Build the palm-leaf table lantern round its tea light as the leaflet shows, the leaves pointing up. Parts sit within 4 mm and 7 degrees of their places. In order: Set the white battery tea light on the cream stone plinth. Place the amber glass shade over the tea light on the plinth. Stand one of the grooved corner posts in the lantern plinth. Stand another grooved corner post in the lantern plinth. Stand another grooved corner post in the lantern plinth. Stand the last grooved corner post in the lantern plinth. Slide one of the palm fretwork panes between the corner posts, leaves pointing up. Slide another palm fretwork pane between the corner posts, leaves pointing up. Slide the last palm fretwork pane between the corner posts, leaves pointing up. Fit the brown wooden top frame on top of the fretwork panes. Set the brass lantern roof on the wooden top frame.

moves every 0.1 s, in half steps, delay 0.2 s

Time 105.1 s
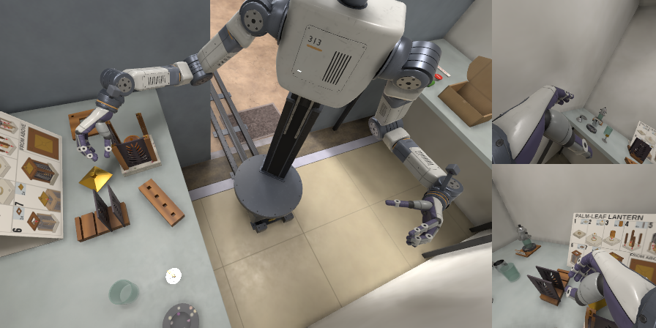C558 R413664349523574436411490455017t515531624i521563625m504562625r488563622l473565609e474660447 L628650304402519494502539592096t515512623i521394624m504394625r487393622l472396602e662668407

R505508422496504493500
R503504438496502496500
R503504455
R502502470497500497500
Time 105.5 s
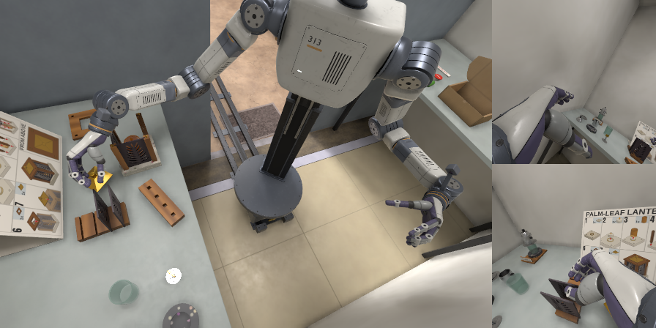C558 R413665328526569433410493458017t515531624i521563625m504562625r488563622l472566609e473660431 L628650304402519494502539592096t515512623i521394624m504394625r487393622l472396602e662668407

R500502480
R500502489
hold
R500498500500502500500
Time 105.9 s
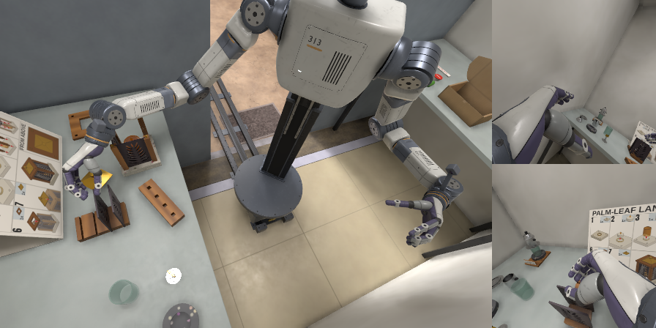C558 R414666319528567431409495458017t515531624i521563625m504562625r488563622l472566609e473660424 L628650304402519494502540592096t515512623i521394624m504394625r487393622l472396602e662668407

hold
hold
R501514496
R503526492
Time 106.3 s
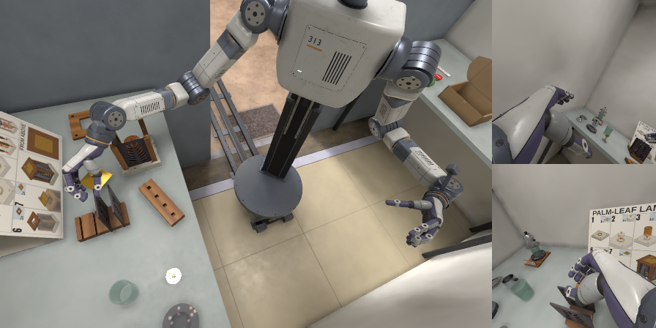C558 R414666318527567431409495459017t515531624i521563625m504562625r488563622l472566609e473660423 L628650304402519494502540592096t515512623i521394624m504394625r487393622l472396602e662668407

R506538486499500501500
R506542483
R506538486
R503526489t500506500i500495500m500495500r500495500l500495500
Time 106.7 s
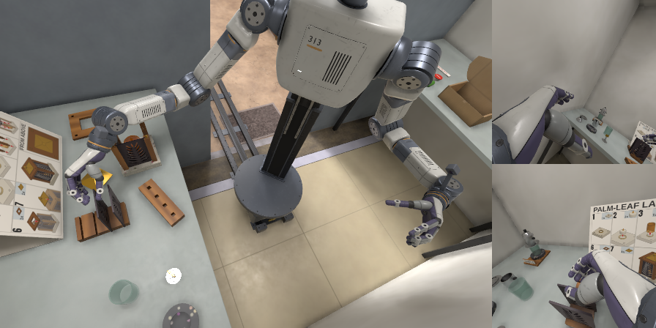C558 R414671316527567431409494459017t515531624i521563625m504562625r488563622l472566609e475661423 L628650304402519494502540592096t515512623i521394624m504394625r487393622l472396602e662668407

R503520492
R503514494i500495500m500495500r500495500l500495500
R501508499500502500500t500505500i500494500m500495500r500494500l500495500
Rt500505500i500495500m500495500r500495500l500495500
